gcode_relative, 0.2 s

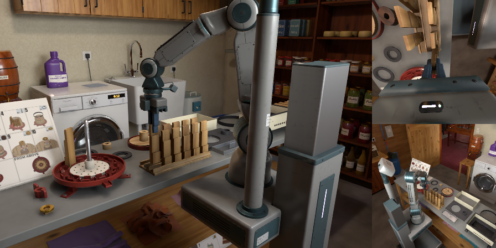R 357 197 934, 0 0 -100, -100 -2 0, 9. Base. Camera -539 772 1265, 74 -61 -28, -63 -78 1

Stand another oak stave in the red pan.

G91 G1 X9.5 Y13.1 Z20.3 A0.1 B-0.1 C7.9 S0.4
